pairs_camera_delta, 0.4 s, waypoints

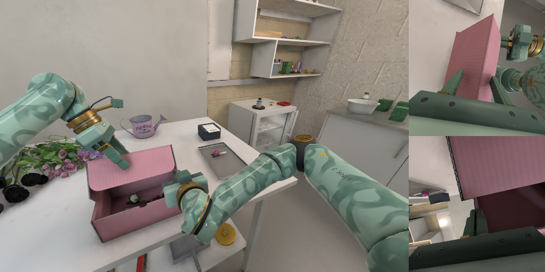R -88 125 480, -40 -15 90, -91 19 -37, 2. L -227 66 426, 47 76 46, 40 28 -87, 62. Base. Head -24 27. Camera 1360, 0 -89 -45

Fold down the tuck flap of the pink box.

R: position x=-1 y=-2 z=-3 rotation rx=+0.1 ry=-1.2 rz=+0.3 grip=+11 | L: position x=-3 y=+10 z=+12 rotation rx=+0.9 ry=-1.2 rz=+0.4 grip=-10 | base forward=+0 left=+0 turn_left=+0.0
